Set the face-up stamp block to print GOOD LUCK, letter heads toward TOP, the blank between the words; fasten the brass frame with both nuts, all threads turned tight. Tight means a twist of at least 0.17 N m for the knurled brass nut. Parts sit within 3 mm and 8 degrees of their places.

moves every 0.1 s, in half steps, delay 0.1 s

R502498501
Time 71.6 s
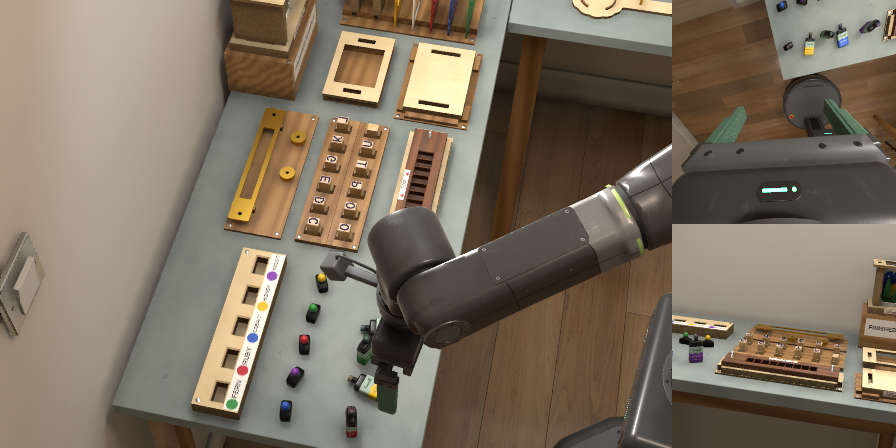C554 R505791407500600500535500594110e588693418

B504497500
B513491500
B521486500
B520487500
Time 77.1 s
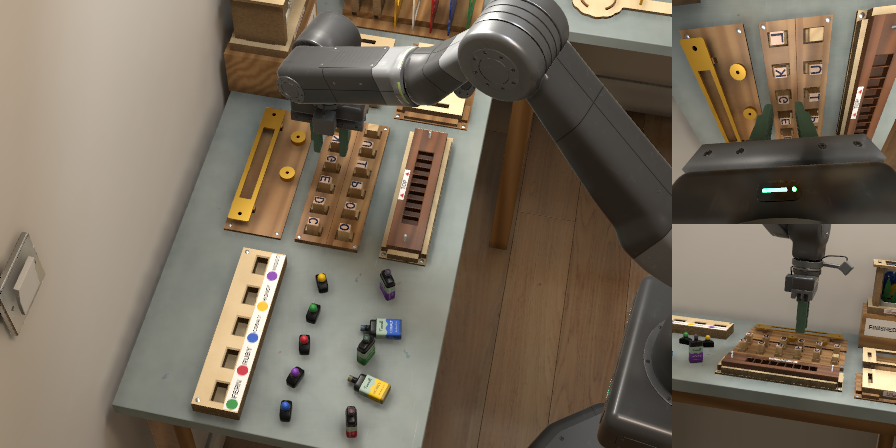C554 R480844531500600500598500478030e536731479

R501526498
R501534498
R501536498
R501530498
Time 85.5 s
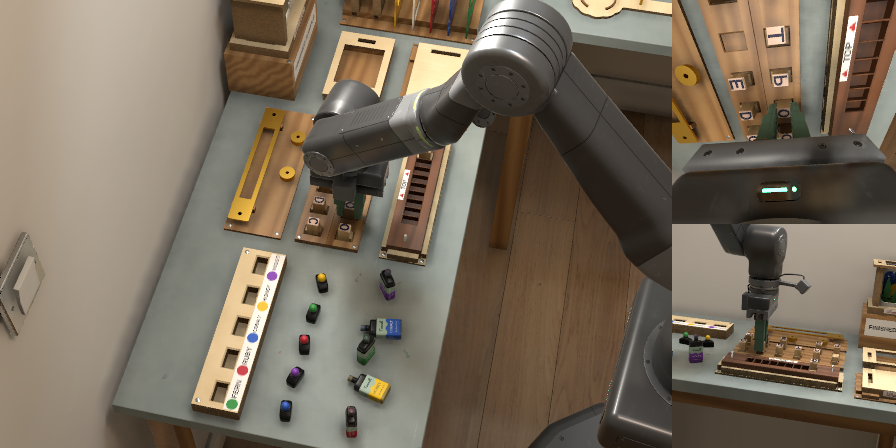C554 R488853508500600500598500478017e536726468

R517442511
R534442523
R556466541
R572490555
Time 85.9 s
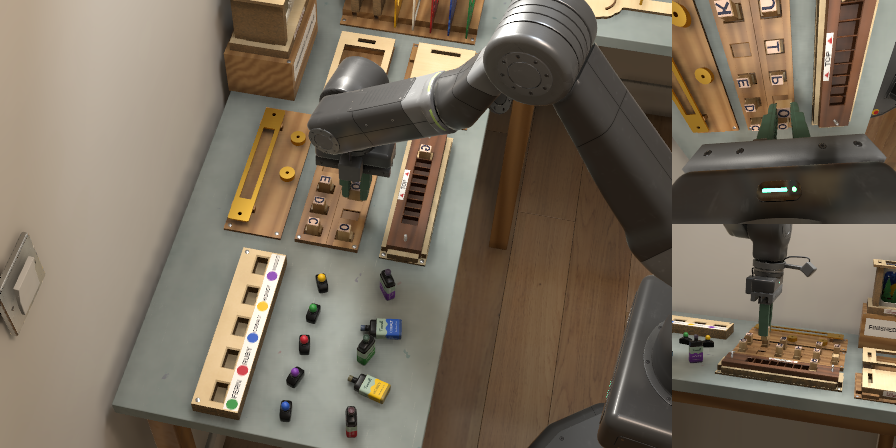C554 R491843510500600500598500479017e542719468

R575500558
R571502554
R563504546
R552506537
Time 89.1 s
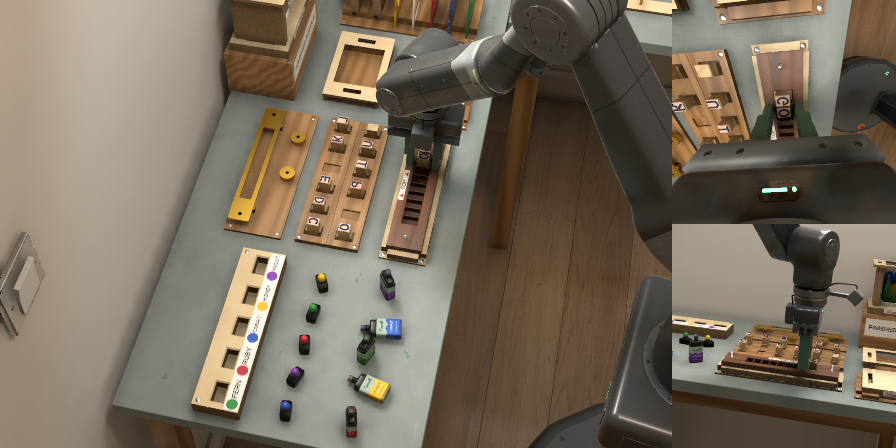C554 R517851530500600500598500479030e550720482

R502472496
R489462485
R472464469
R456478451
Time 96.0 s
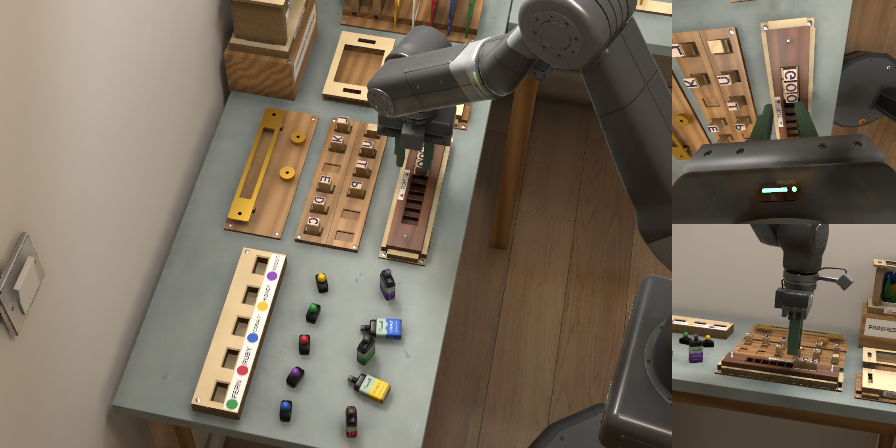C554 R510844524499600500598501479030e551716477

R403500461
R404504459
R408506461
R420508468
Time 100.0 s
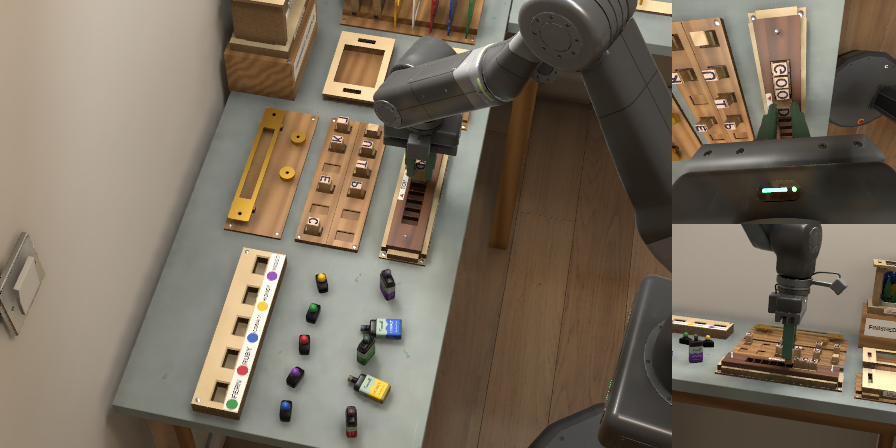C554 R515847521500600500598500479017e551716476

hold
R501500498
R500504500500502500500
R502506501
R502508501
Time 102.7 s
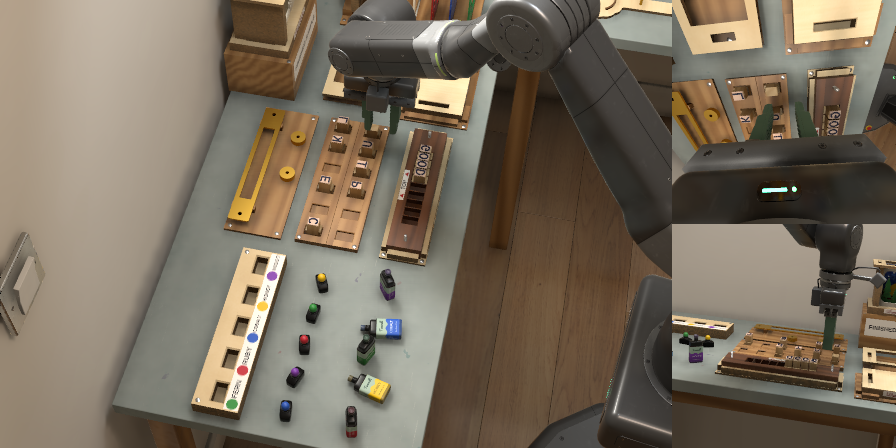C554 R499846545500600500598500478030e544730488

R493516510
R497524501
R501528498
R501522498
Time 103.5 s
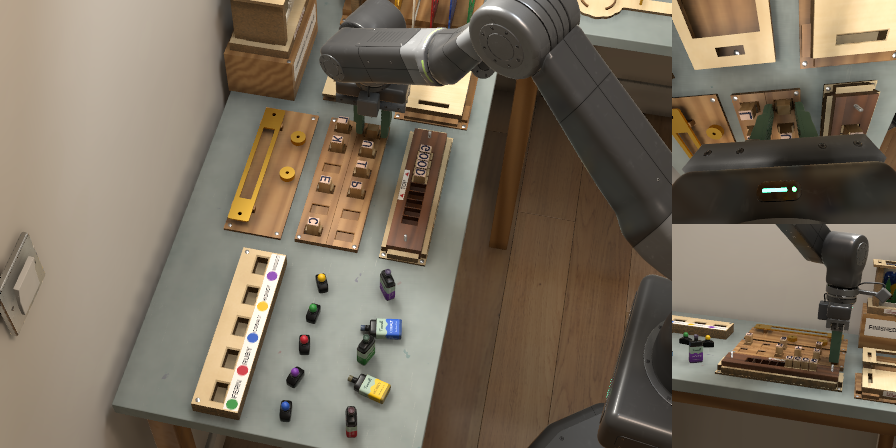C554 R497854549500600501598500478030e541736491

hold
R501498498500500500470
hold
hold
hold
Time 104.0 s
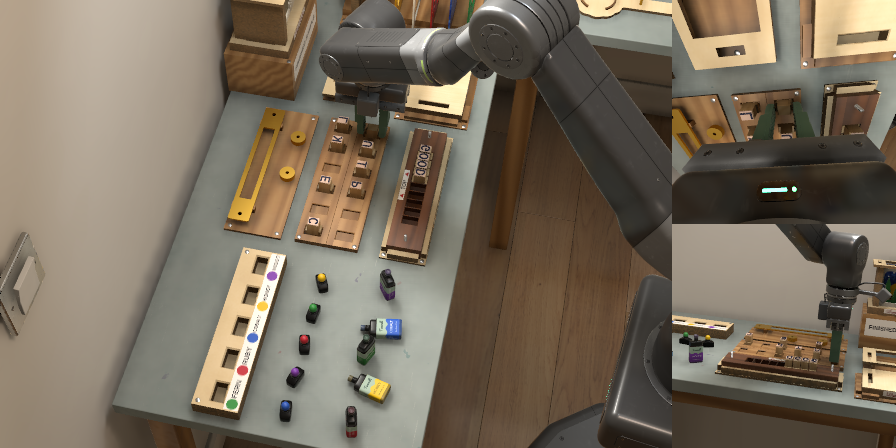C554 R497854549500600500598500478017e541736492

hold
R502484496
R502464496
R508446486
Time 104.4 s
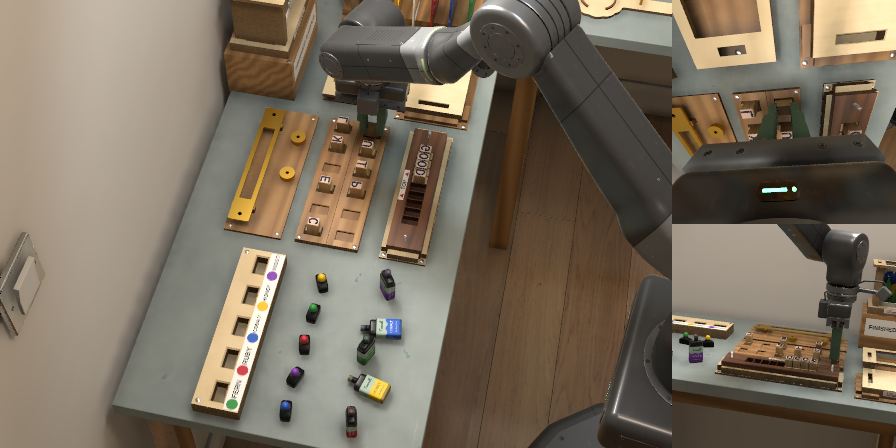C554 R497852549500600500598500478017e541736491

R515438469
R524452443
R534480419498498499500
R539498408
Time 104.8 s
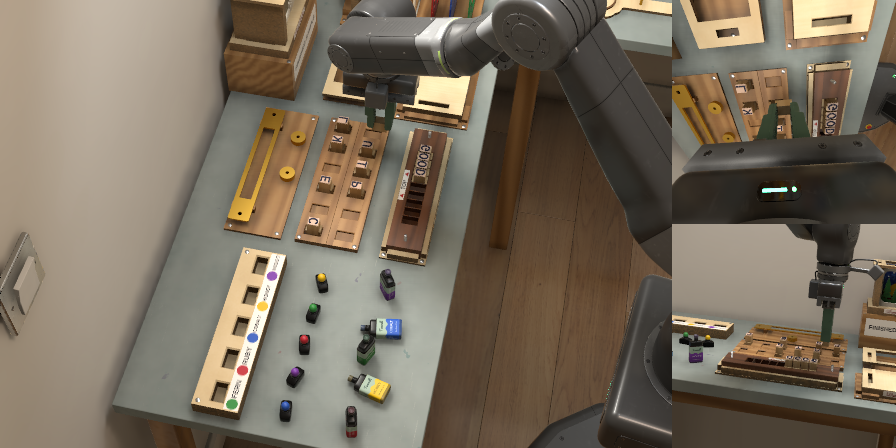C554 R501841540500600501598500479017e546726485

R540500411
R537500418
R532502429
R529510452
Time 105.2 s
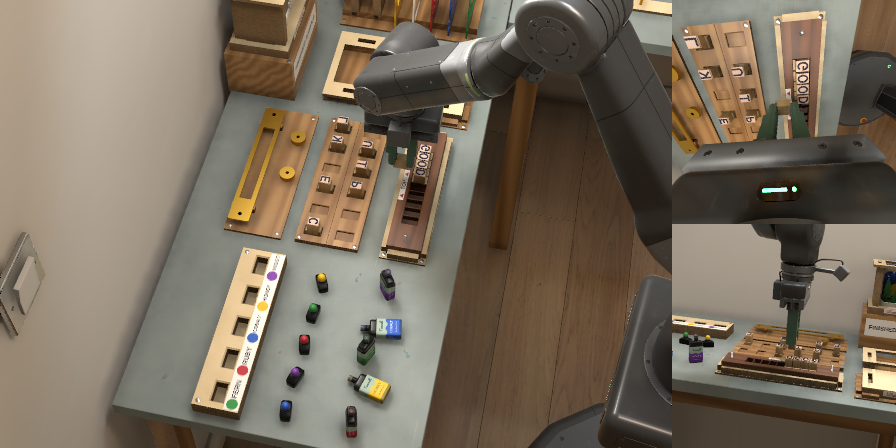C554 R509842522500600500598500479017e550716475

R527520477
R522524494
R517520501
R510510502
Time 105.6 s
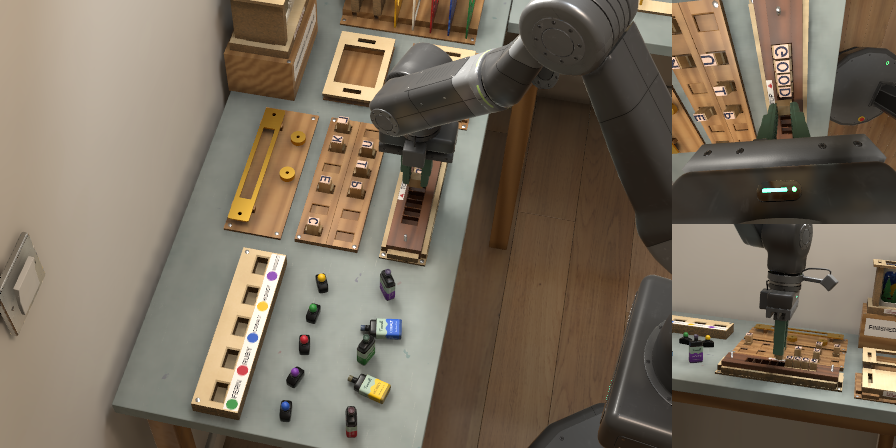C554 R514846517500600500598500479017e551715473

hold
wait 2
R500500500
R502502501
R502506501
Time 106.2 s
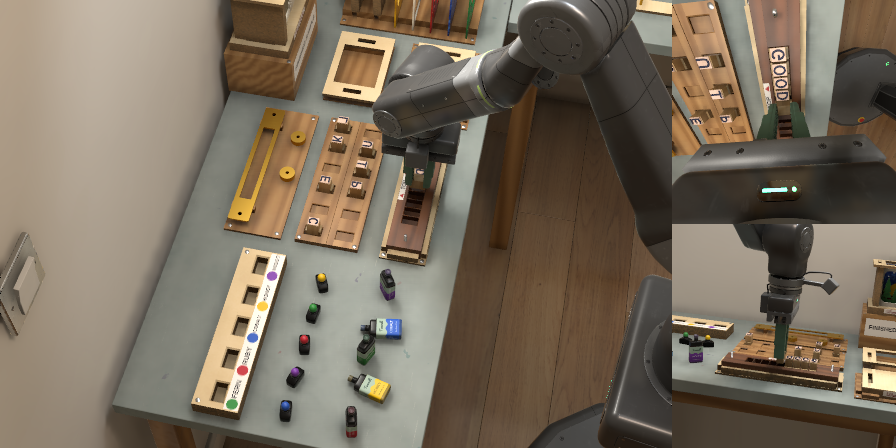C554 R514847518500600500598500479017e551715474

R500508500
R500510500
R501510498
R501510498
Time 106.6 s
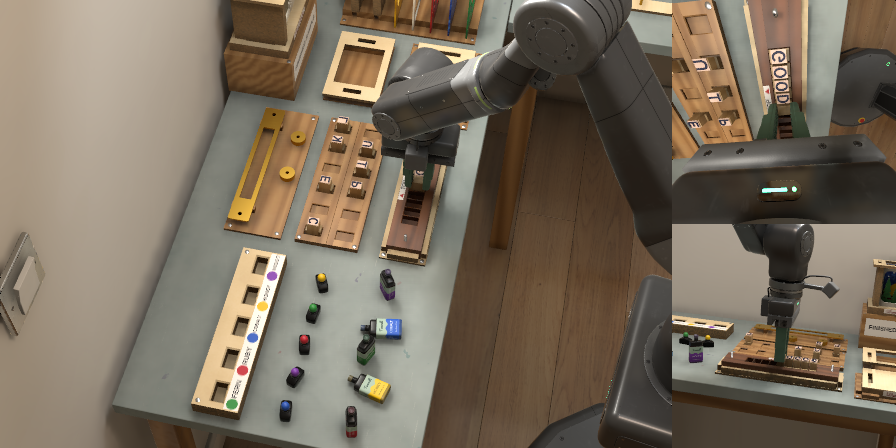C554 R514849518500600500598500479017e550717475

R501508498
R503506499
hold
hold
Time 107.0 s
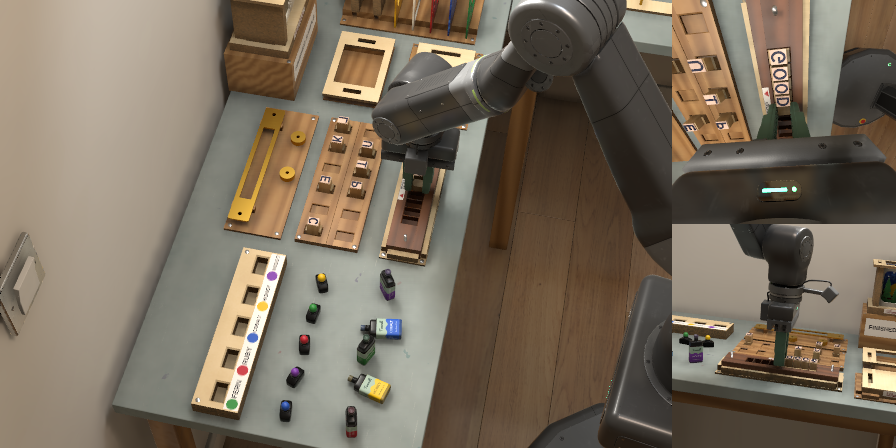C554 R514851518500600500598500479017e549718476

R503500499500500500513
hold
hold
R501500498
R501494498
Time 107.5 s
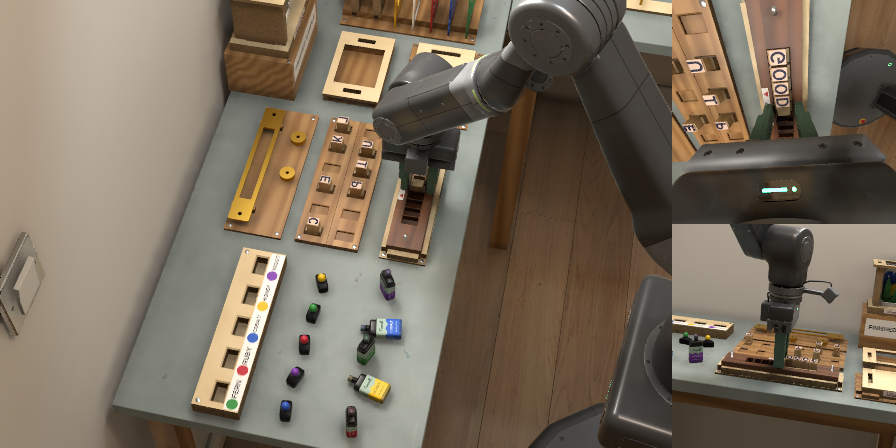C554 R514851518500600500598500479030e549718476

R501480498
R496466505
R482462521
R467470538
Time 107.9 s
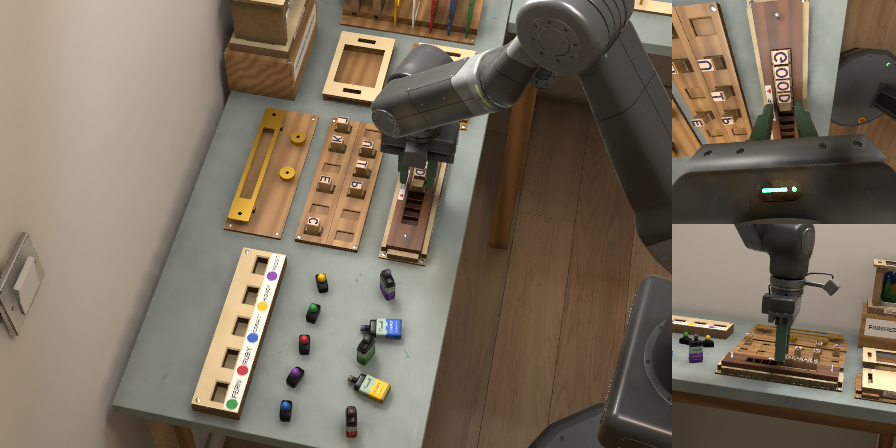C554 R513846519500600500598500479030e550716475

R451486555
R442498565500502500500
R441502568
R441502568
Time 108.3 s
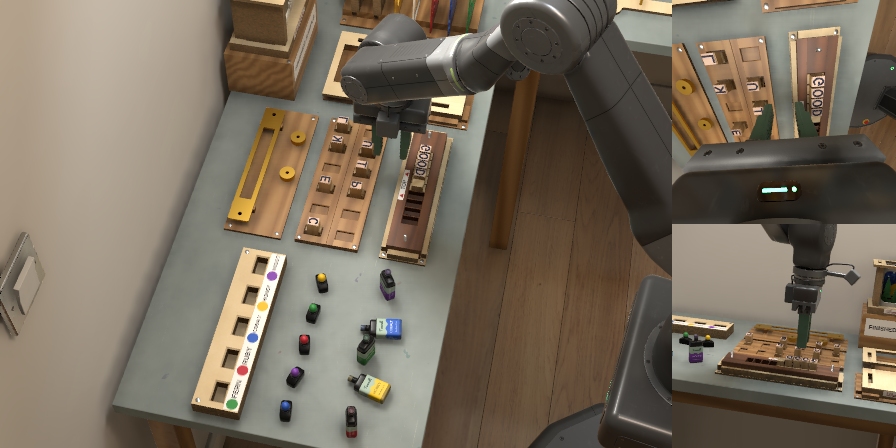C554 R502844532500600499598500478030e547721479

R442504565
R446508560
R455508550
R465508542
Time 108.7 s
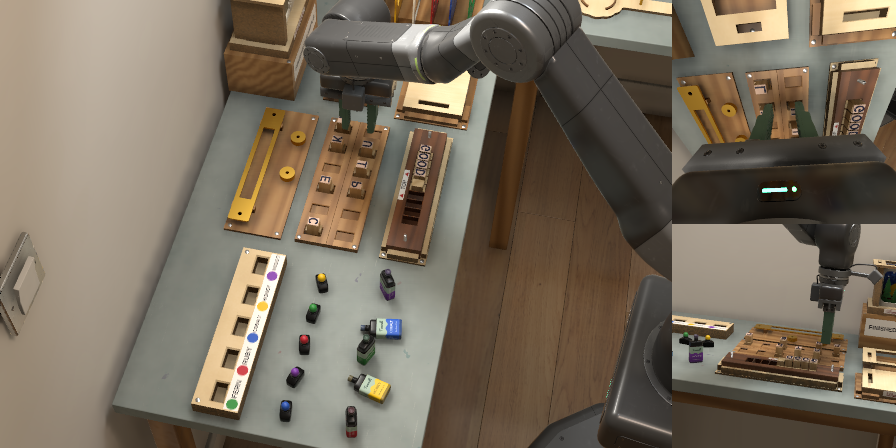C554 R490846546500600499598499478030e540733487

R475506528
R484506517
R493514506
R500524500
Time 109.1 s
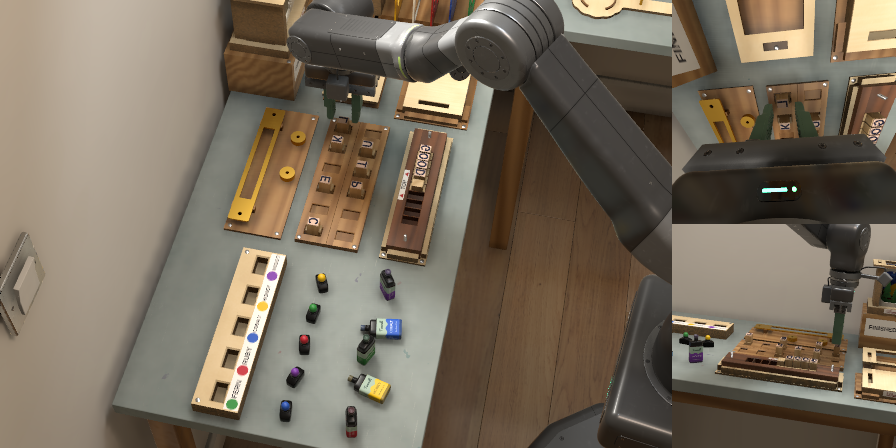C554 R485848551500600500598500479030e537741491

R501528498
R501524498
R501512498
R501504498
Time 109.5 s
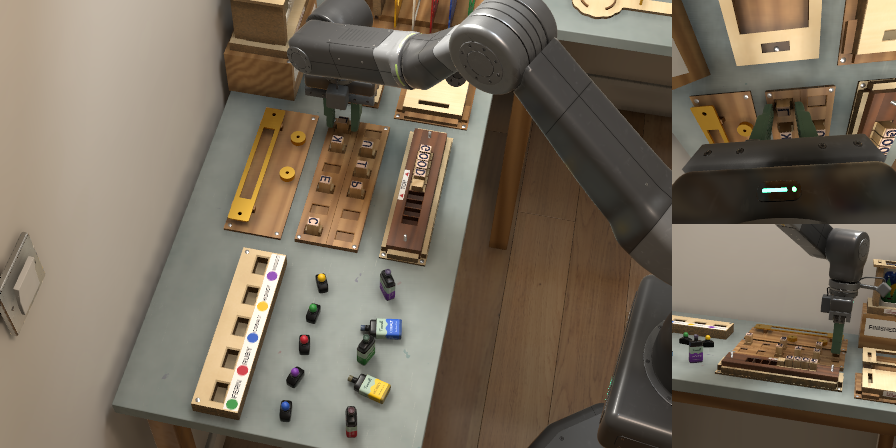C554 R485853552500600500598500478030e535744492

hold
hold
hold
R501498498500500500470
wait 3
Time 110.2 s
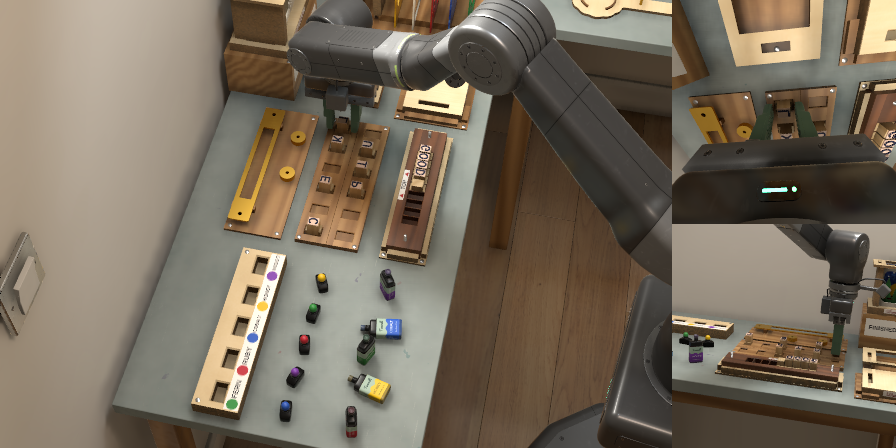C554 R485854552500600500598500479030e535744492

hold
hold
R503492497
R503476497
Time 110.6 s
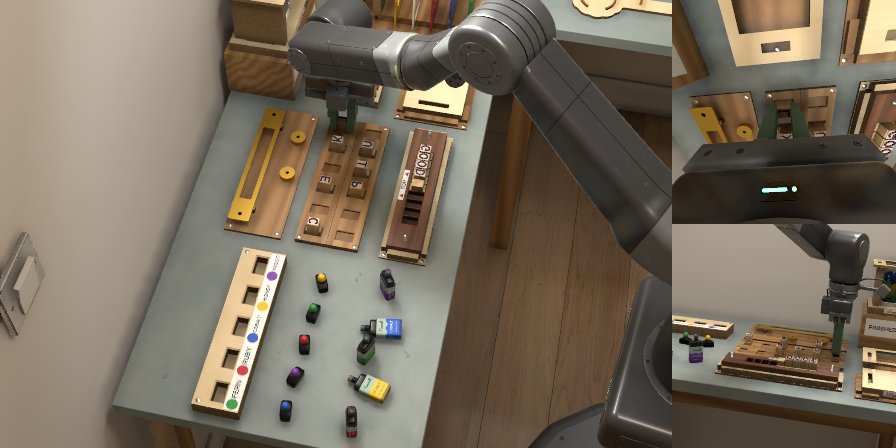C554 R485854552500600500598500479017e535744492

R505456493
R513440479
R523442460
R540464437
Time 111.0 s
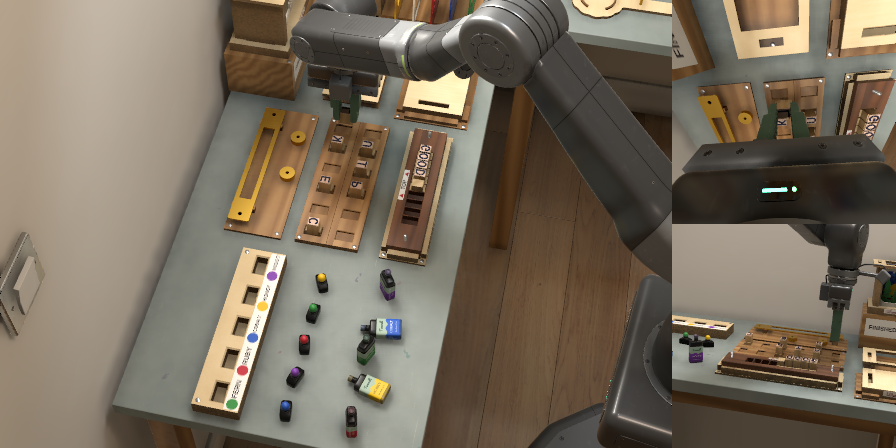C554 R487844549500600500598500478017e538738490

R552490418
R557500411
R557500411500498500500
R554500414
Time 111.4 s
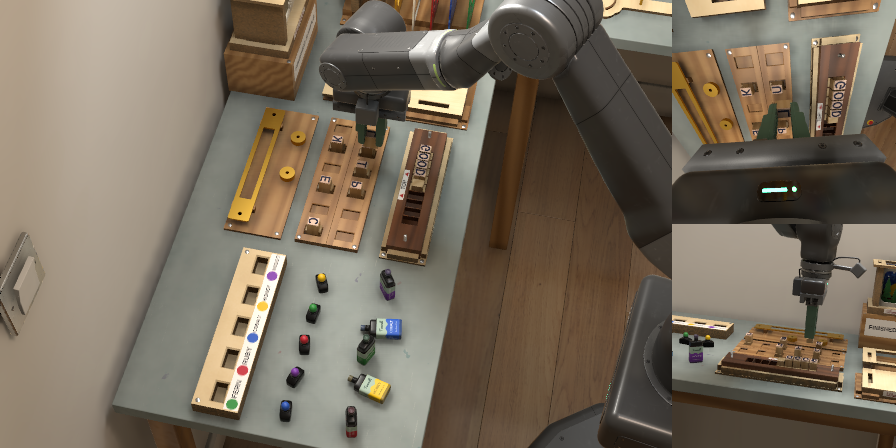C554 R498842532500600500598500479017e544724481

R551500422501500498500
R547502431
R540506445
R535516469
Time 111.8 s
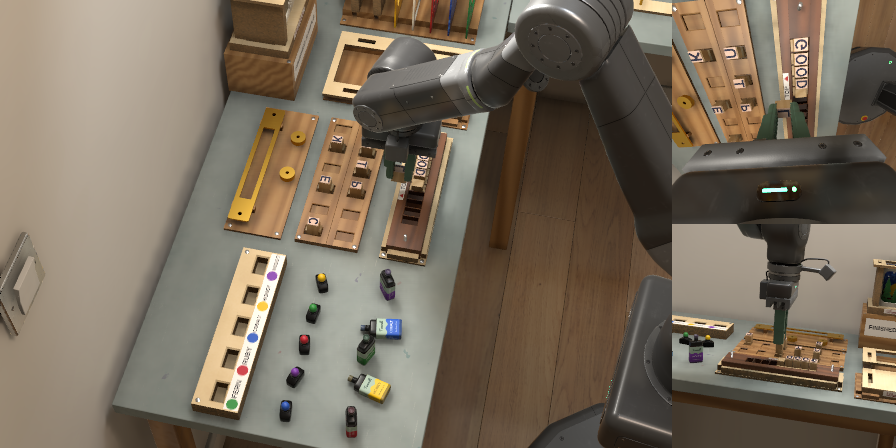C554 R508842516500600501598500479017e550715472

R529522488
R522522500
R514514504
R506506502
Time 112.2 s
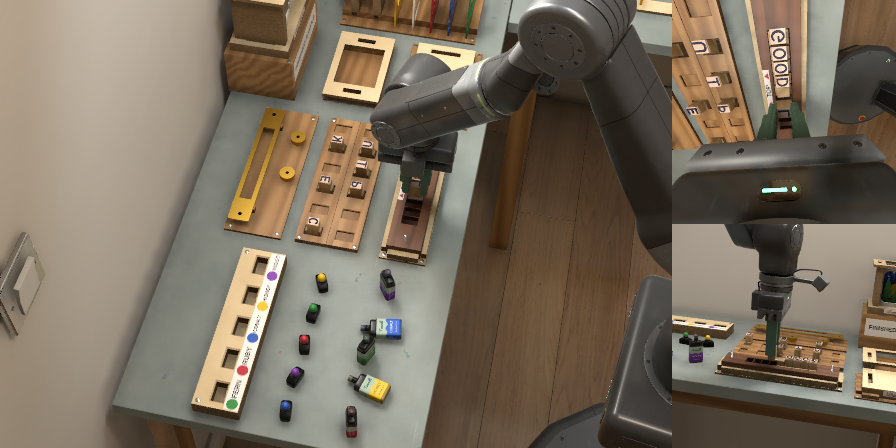C554 R513847514500600500598500479017e550714471

hold
R501498498
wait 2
R500502500
R500504500
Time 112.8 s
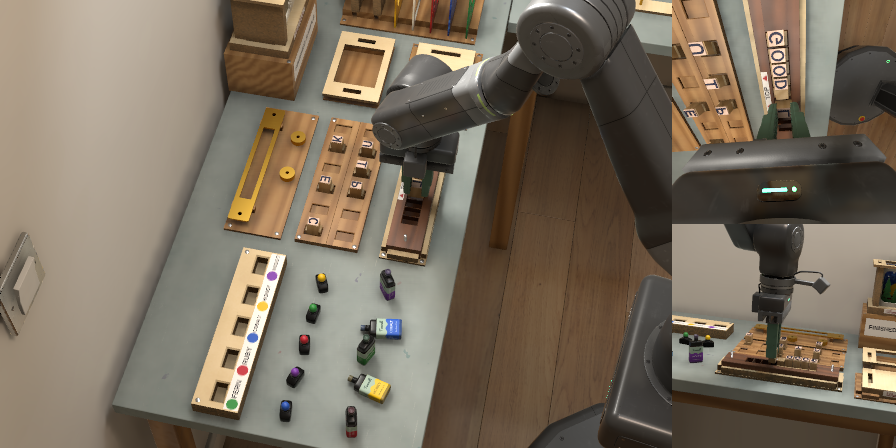C554 R514847514500600500598500479017e550715472

R500506500
R503508499
R503508499
R501508498
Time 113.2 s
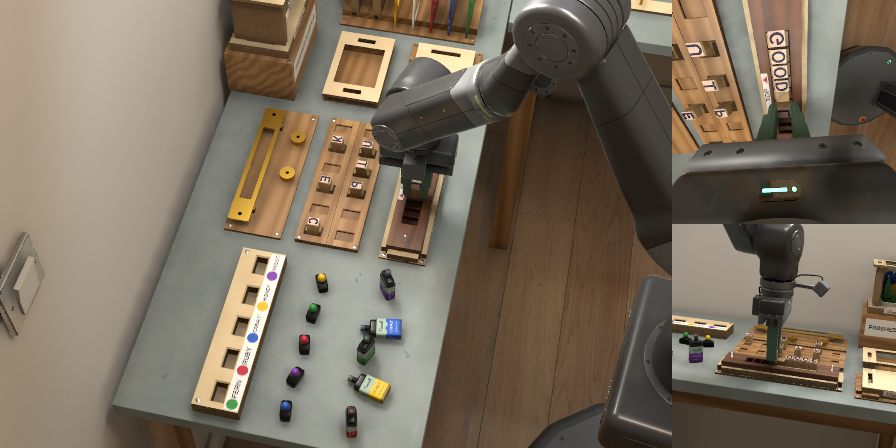C554 R513849514500600500598500479017e549716472

R501508498
R501508498
hold
hold
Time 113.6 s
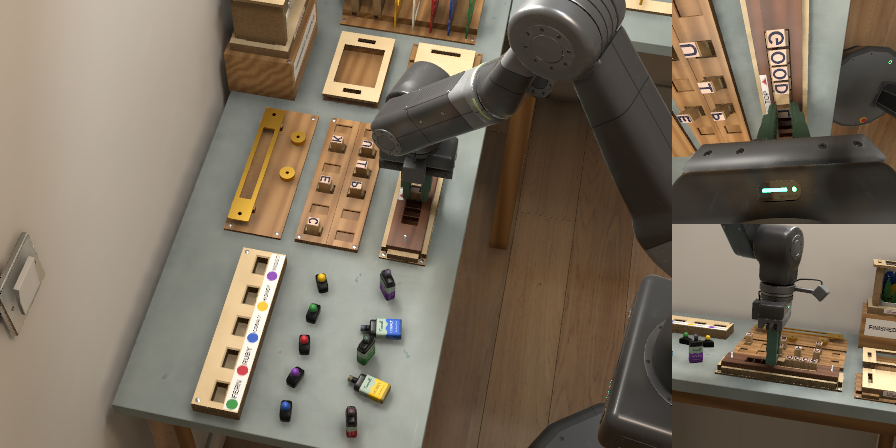C554 R513851514500600501598500479017e548717473

R501500498500500500513
hold
hold
hold
hold
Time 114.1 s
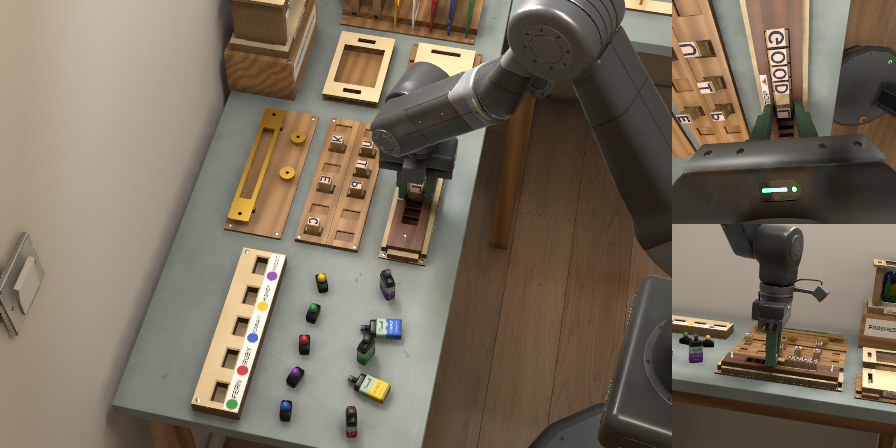C554 R513851514501600500598500479030e548717473

R503484499
R500464500
R486460518
R466470544499500502500
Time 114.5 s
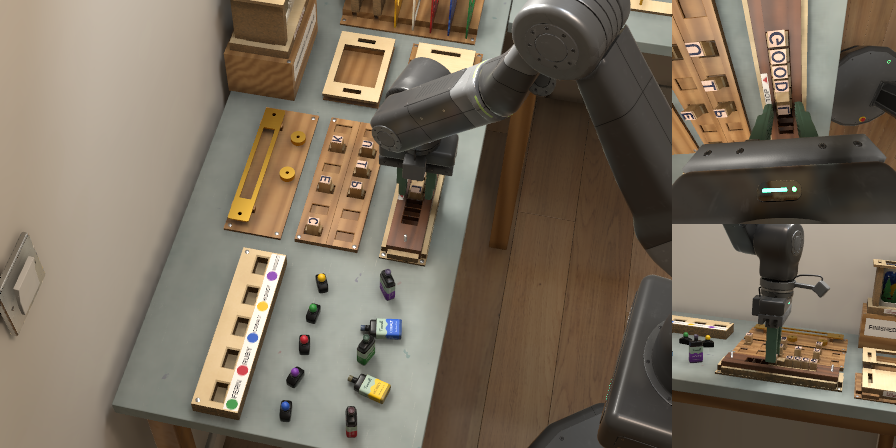C554 R513848514500600500598500479030e550715472

R450486566
R444500576
R445508572
R452510562
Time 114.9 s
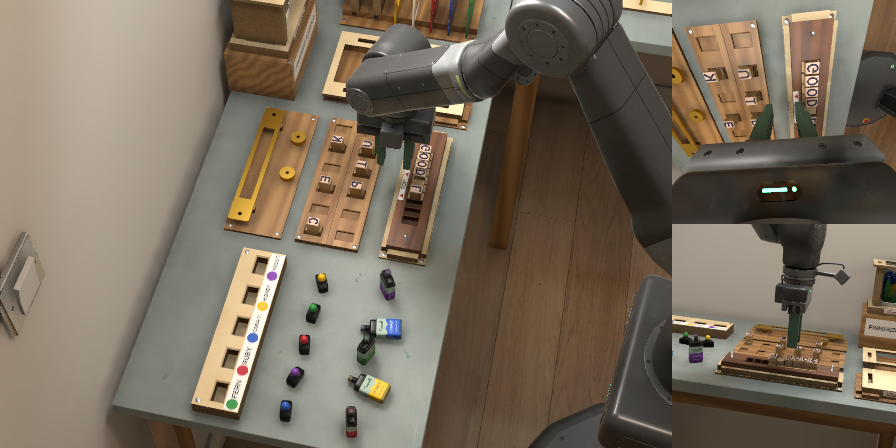C554 R503844527500600500598500479030e547720478

R466508544
R477508529
R487512516
R496522505
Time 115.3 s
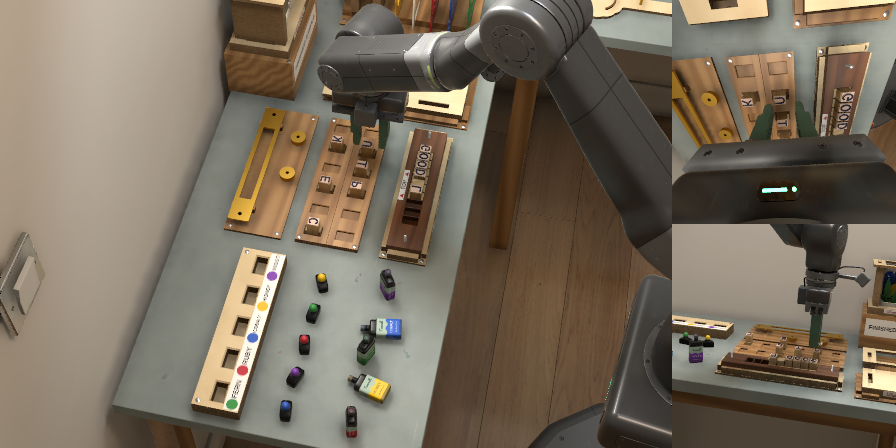C554 R495847538500600500598500479030e542728484

R501526498
R503526497
R501518498
R501510498500502500500
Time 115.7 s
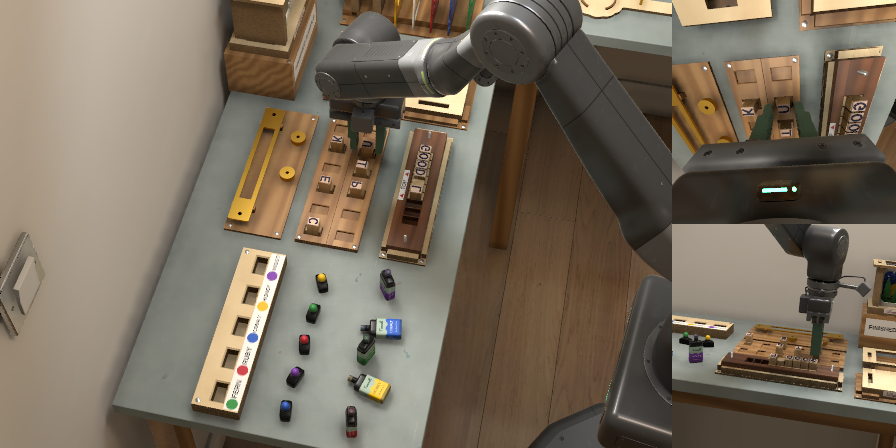C554 R495852538500600500598500479030e540732486

hold
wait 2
R501498498500500500470
hold
hold
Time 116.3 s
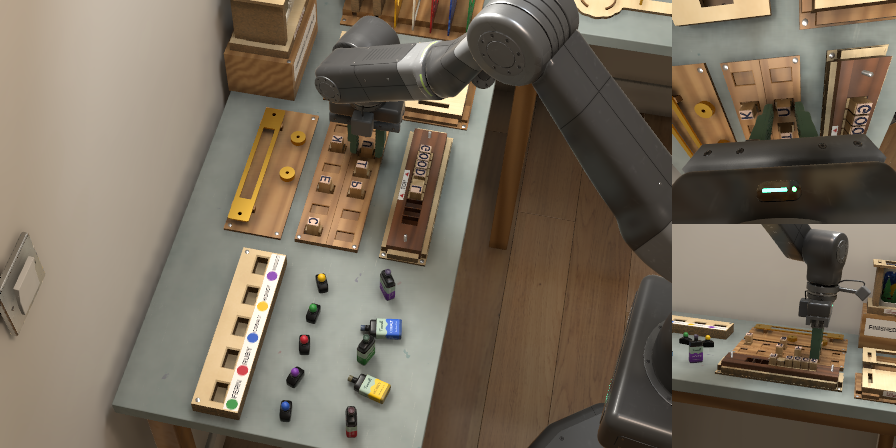C554 R494854538500600500598500478030e539733486

hold
hold
hold
R503492499
R503476499
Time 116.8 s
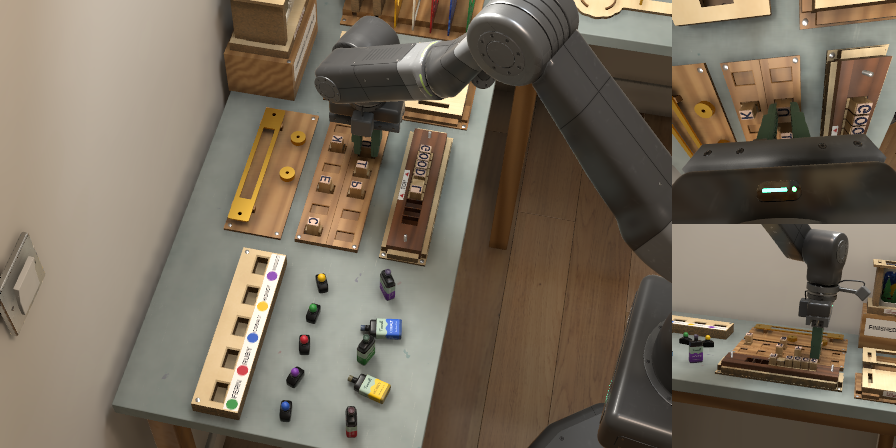C554 R494854538500600500598500478017e539733486

R504458495
R510442481
R519440460
R530464434
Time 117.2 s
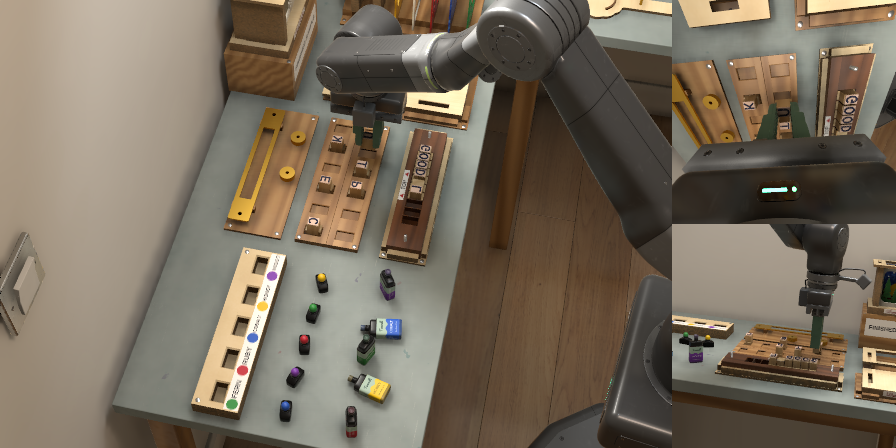C554 R495846537500600500598500478017e543728483

R538490416500498500500
R541502413
R541502418
R537502429
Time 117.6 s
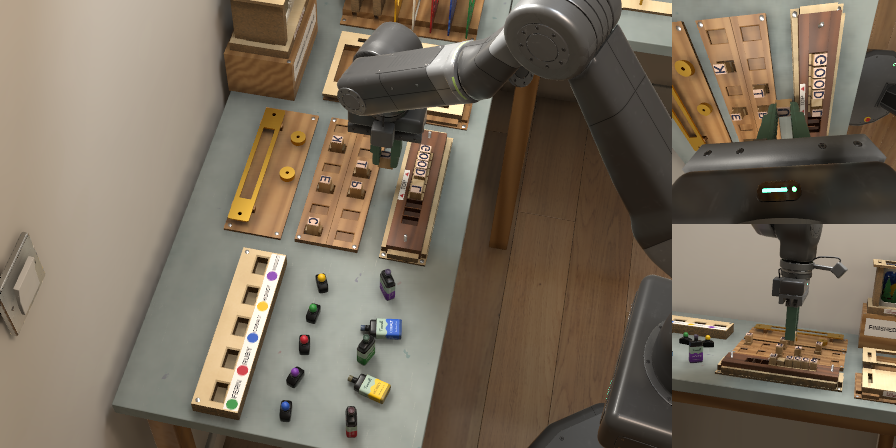C554 R503842521499600500598501479017e548717473

R532506444
R529516467
R525522487
R520520500
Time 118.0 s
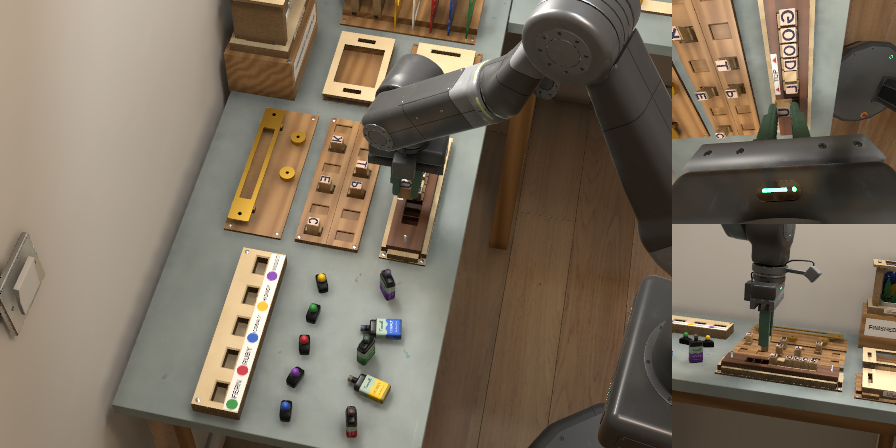C554 R510844509500600500598500479017e551713468

R514514504
hold
R503502499
hold
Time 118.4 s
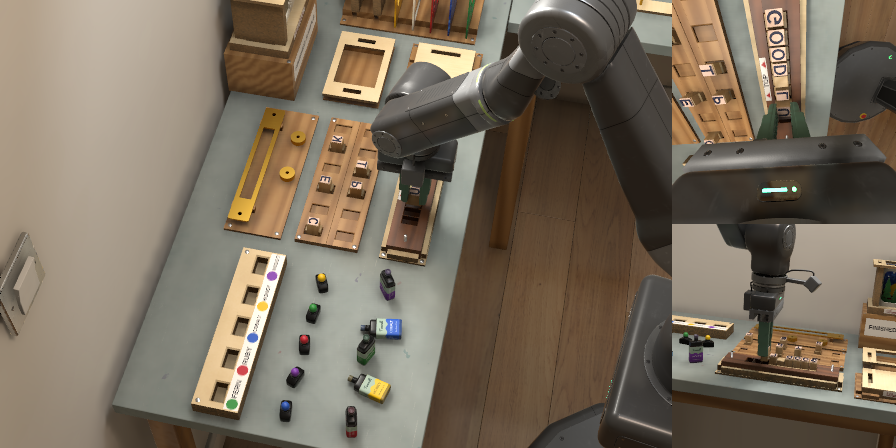C554 R513847510500600500598500479017e550714469

hold
hold
R502500501
R501504503
R500506500
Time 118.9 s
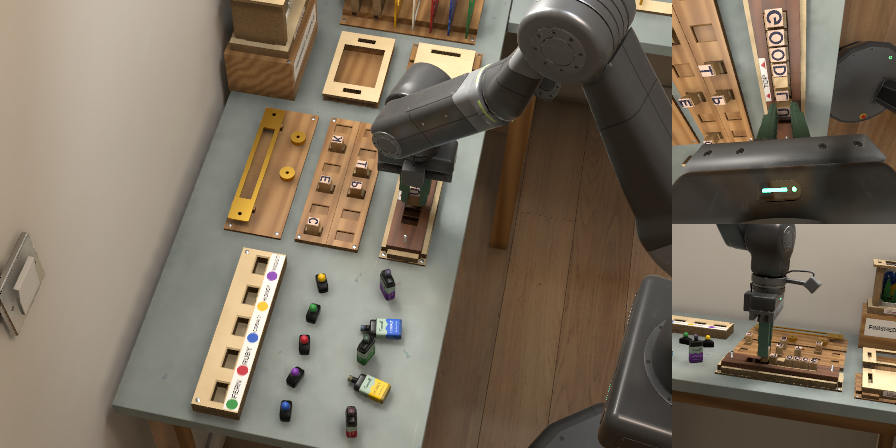C554 R513848510500600500598500479017e550714469

R501508498
R501508498
R502508501
R502508501
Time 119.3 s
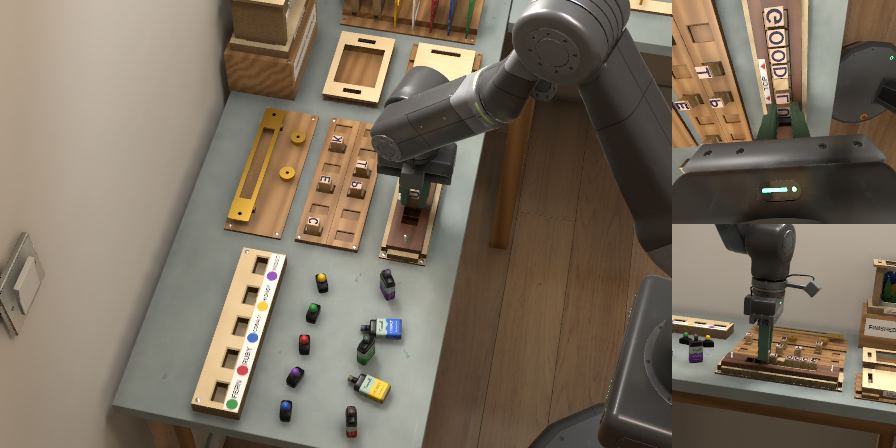C554 R512850510500600500598500479017e549715470

R501508498
hold
hold
R503500499500500500513
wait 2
